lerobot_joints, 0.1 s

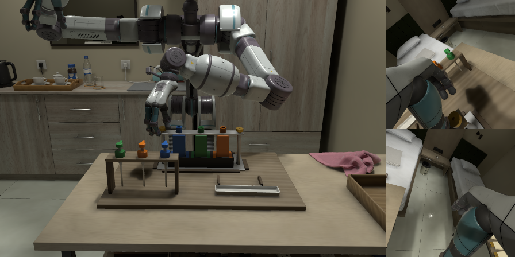R joints 110 88 -52 121 -102 99 -128, 535 -508 520, 0 0 -100, 91 -42 0, 119, tips 21 -14 152, 30 130 154, 6 130 155. L joints 80 21 -65 110 32 -91 55, 680 -103 171, 0 1 -100, -96 27 1, 42, tips -3 -23 150, 33 -85 155, 9 -85 154. Torso joints 485. Base. Camera 1794 42 535, -95 -2 -31, -2 100 0
{"right_j1.pos": 109.9, "right_j2.pos": 88.2, "right_j3.pos": -51.8, "right_j4.pos": 121.2, "right_j5.pos": -102.5, "right_j6.pos": 99.4, "right_j7.pos": -128.2, "right_grip.pos": 100, "right_thumb_x.pos": 21.4, "right_thumb_y.pos": -13.6, "right_thumb_z.pos": 151.9, "right_index_x.pos": 29.9, "right_index_y.pos": 129.6, "right_index_z.pos": 153.6, "right_middle_x.pos": 5.8, "right_middle_y.pos": 130.3, "right_middle_z.pos": 154.5, "left_j1.pos": 79.6, "left_j2.pos": 20.6, "left_j3.pos": -64.7, "left_j4.pos": 110.2, "left_j5.pos": 31.8, "left_j6.pos": -91.3, "left_j7.pos": 55.4, "left_grip.pos": 35, "left_thumb_x.pos": -3.1, "left_thumb_y.pos": -23.2, "left_thumb_z.pos": 150.3, "left_index_x.pos": 33.3, "left_index_y.pos": -85.5, "left_index_z.pos": 154.8, "left_middle_x.pos": 8.7, "left_middle_y.pos": -85.0, "left_middle_z.pos": 154.5, "t1.pos": 484.9, "forward.pos": 0.0, "left.pos": 0.0, "turn_left.pos": 0.0}

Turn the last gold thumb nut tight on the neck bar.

{"right_j1.pos": 109.9, "right_j2.pos": 88.1, "right_j3.pos": -51.8, "right_j4.pos": 121.0, "right_j5.pos": -102.6, "right_j6.pos": 99.4, "right_j7.pos": -128.3, "right_grip.pos": 100, "right_thumb_x.pos": 21.2, "right_thumb_y.pos": -13.5, "right_thumb_z.pos": 151.9, "right_index_x.pos": 30.0, "right_index_y.pos": 129.5, "right_index_z.pos": 153.6, "right_middle_x.pos": 5.7, "right_middle_y.pos": 130.2, "right_middle_z.pos": 154.5, "left_j1.pos": 78.5, "left_j2.pos": 22.9, "left_j3.pos": -64.4, "left_j4.pos": 112.9, "left_j5.pos": 31.9, "left_j6.pos": -91.6, "left_j7.pos": 56.5, "left_grip.pos": 42, "left_thumb_x.pos": 24.9, "left_thumb_y.pos": -15.1, "left_thumb_z.pos": 154.5, "left_index_x.pos": 33.3, "left_index_y.pos": -85.4, "left_index_z.pos": 154.8, "left_middle_x.pos": 8.7, "left_middle_y.pos": -85.6, "left_middle_z.pos": 154.2, "t1.pos": 484.8, "forward.pos": -0.6, "left.pos": -0.2, "turn_left.pos": -0.1}
